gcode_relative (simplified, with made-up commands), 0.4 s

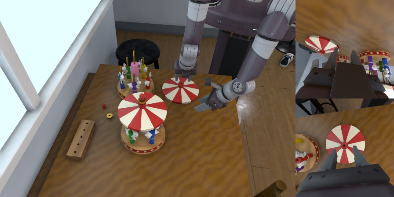R 335 -174 107, -32 -14 -94, -39 92 0, 51. L 446 -47 86, -4 -58 -81, 100 -7 0, 42. Base. Camera 1136 42 829, -61 -31 -73, -45 89 0

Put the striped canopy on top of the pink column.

T1 G91 G1 X-2.2 Y-2.1 Z-7.5
